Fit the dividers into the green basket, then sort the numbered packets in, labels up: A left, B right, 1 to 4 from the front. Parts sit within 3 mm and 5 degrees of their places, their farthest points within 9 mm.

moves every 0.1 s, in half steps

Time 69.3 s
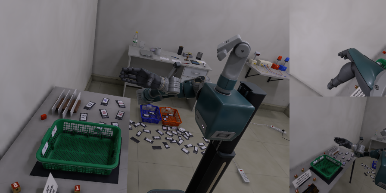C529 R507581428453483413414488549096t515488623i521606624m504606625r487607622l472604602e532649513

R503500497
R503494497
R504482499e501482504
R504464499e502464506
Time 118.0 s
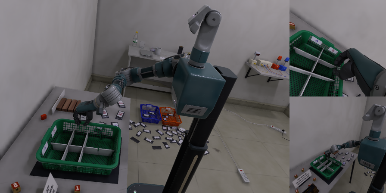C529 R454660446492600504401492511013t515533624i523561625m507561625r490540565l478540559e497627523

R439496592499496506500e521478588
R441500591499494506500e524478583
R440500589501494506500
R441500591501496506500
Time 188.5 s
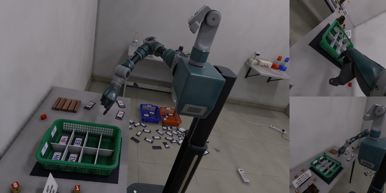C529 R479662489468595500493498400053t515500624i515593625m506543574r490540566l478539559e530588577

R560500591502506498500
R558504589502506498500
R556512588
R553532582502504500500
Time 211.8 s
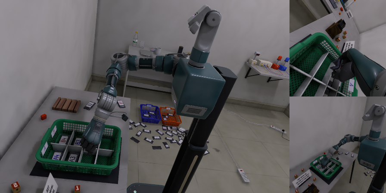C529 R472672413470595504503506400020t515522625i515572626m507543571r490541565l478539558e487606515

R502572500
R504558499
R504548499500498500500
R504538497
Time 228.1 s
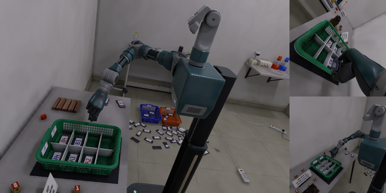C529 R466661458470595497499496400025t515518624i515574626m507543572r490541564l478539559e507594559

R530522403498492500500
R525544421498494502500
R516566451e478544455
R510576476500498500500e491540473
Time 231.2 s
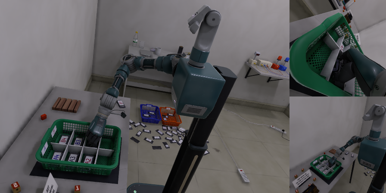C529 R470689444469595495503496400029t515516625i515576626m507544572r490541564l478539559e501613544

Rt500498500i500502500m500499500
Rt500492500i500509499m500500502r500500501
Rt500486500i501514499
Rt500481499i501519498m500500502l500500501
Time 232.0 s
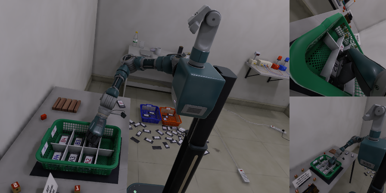C529 R470689444469595495503496400057t515498624i515596625m507543574r490540566l479539560e501613544

Ri500503499
hold
Ri500503500
Rt500493499i500502500
R502500500502500500500t500503500i500494500
R502498500506500501500t500505500i500495500
R502498500508500501500i499494500
R504498497506500501500t500505500
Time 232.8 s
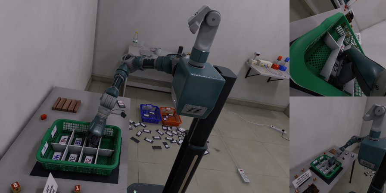C529 R470689444469595498503499400050t515502624i515590625m507543574r490540566l479539560e500613543

Ri500494500m500500499r500500499
Rt500504500i501494500m500500497r500500497l500500498
Rt500504500i501494500
Rm500500497r500500497l500500497
Rr500501498l500501498
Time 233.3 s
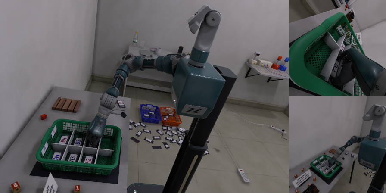C529 R470689444469595499503500400045t515505624i515586625m507543570r490540563l479539557e500613543

Ri500497500
Rt501502500m500500501r500501500l500500501
R501500496i500498500r500500501
R501500494r500500502
Rm500500501
Rt500502500l501500501
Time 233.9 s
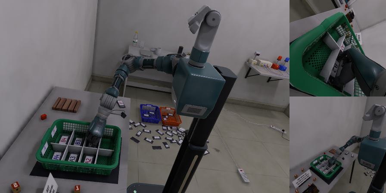C529 R470689444469595499503500400046t515504624i515586625m507543572r490541564l479539558e500613542

R504500497i500499500m500500501
hold
Rr500500501
R502500498
Rm500500501
hold
R501500496
R503500493
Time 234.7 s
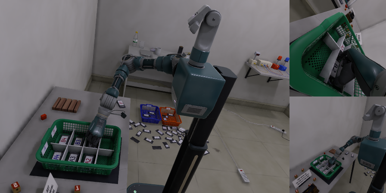C529 R470689444469595499503500400046t515504624i515587625m507543573r490541565l479539558e499613542

R503500493
hold
hold
hold
R502476500
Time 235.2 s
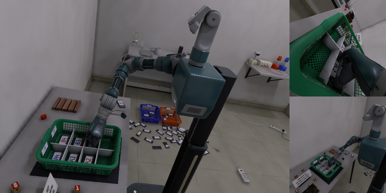C529 R470689443469595499503500400046t515504624i515587625m507543573r490541565l479539558e499613542

R500448500
R500416498i500501500
R501400504t500500501i500503500m500500501r500500501l500500501e491434518
R500400526
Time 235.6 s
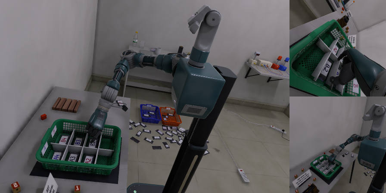C529 R470677443469595499503500400044t515506624i515586625m507543573r490541565l479539558e498605545

R502416557502502498500
R501448587501502494500
R500478606499502494500t500500499
R499496614499504494500
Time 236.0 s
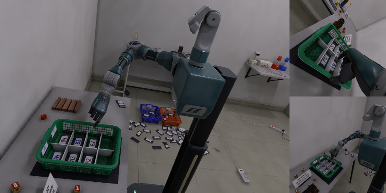C529 R470662460471596499502499400045t515506625i515588625m507543574r490541566l479539559e506594559

R499500614501504494500
R499500614501502494500
R499502614501502494500
R500500616501504494500
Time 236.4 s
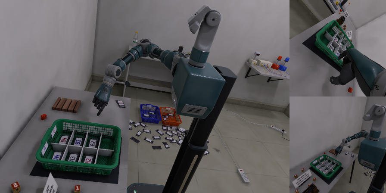C529 R470662484475597499500499400045t515506624i515588625m507543574r490541566l479539559e523592573

R499500614501504494500
R499500614501502494500
R497500614501502494500
R498500616501502494500e559488524
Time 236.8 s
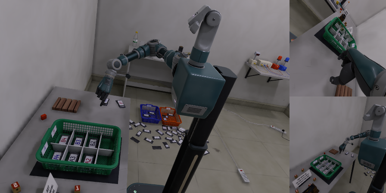C529 R469662508479598499497499400045t515506624i515588625m507543574r490541566l479539559e538591580

R500500616501502496500
R499502614501502496500
R499506614501502494500
R498522608501502494500
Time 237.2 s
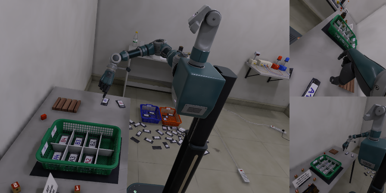C529 R469662529482598499496499400045t515505624i515588625m507543574r490541566l479539559e547589583

R499542600501502496500
R501564579502502498500
R502576559
R502570536
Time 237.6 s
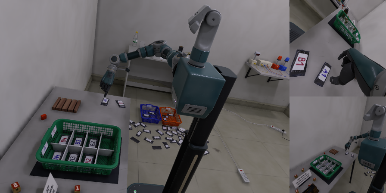C529 R469675550484599500494499400045t515505624i515588625m507543574r490541566l479539559e547592583

R502552522500500500500e481512493
R501526508e483504495
hold
hold
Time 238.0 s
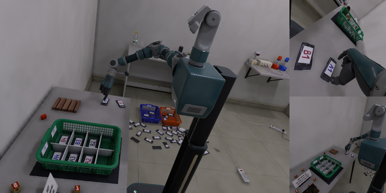C529 R468682553484599499494499400045t515505624i515588625m507543574r490541566l479539559e544593582

R504498497
hold
hold
R502510498t500496500i500504500
R502520498502502500500t500490500i500510500
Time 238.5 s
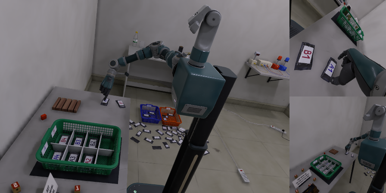C529 R468683553484599500494499400049t515503624i515591625m507543574r490541566l479539559e544594582

R502526498t500485500i500511500
R502524498t500486499i500512499
R502522498i500508499
R502522498
